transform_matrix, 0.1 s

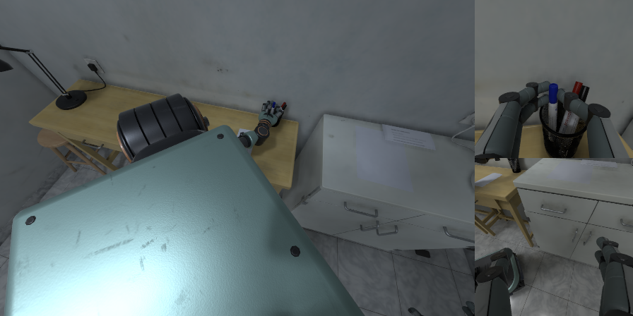R 497 -328 147, 37 70 -61, 90 -44 4, 126, tips 0 -75 146, 12 74 147, -12 74 147. L 581 549 124, 79 60 -10, 61 -80 -2, 7, tips 0 12 144, 12 -13 146, -12 -13 146. Camera 86 58 741, 25 44 -86, 87 -50 0
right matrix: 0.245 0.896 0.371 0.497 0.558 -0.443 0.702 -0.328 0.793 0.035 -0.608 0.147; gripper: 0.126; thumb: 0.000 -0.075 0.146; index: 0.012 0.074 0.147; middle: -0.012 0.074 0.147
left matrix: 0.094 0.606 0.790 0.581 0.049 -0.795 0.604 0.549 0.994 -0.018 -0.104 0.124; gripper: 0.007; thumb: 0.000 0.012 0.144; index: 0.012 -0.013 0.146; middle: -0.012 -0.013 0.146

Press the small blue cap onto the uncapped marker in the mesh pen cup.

right matrix: 0.244 0.896 0.371 0.497 0.558 -0.443 0.702 -0.328 0.793 0.036 -0.608 0.147
left matrix: 0.093 0.606 0.790 0.582 0.050 -0.795 0.605 0.548 0.994 -0.017 -0.105 0.121; gripper: 0.000; thumb: 0.000 -0.018 0.127; index: 0.012 0.012 0.134; middle: -0.012 0.011 0.134
